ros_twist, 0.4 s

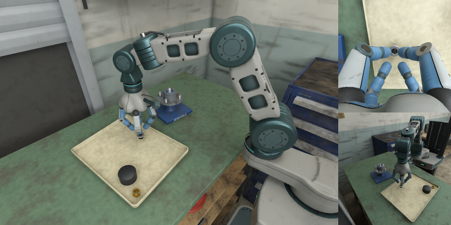R 609 197 65, 0 0 -100, 63 78 0, 27, tips 0 -23 158, 23 0 157, 0 23 157, -22 0 157. Base. Camera 156 502 525, 56 -58 -60, -73 -68 -2

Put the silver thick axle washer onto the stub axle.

twist: {linear: {x: 0.001, y: -0.001, z: -0.069}, angular: {x: 0.00, y: 0.00, z: 0.00}}
gripper: {position: 0.027}
thumb: {thumb_x: 0.000, thumb_y: 0.000, thumb_z: 0.000}
index: {index_x: 0.000, index_y: 0.000, index_z: 0.000}
middle: {middle_x: 0.000, middle_y: 0.000, middle_z: 0.000}
ring: {ring_x: 0.000, ring_y: 0.000, ring_z: 0.000}
cmd_vel: {linear: {x: 0.000, y: 0.000}, angular: {z: 0.000}}
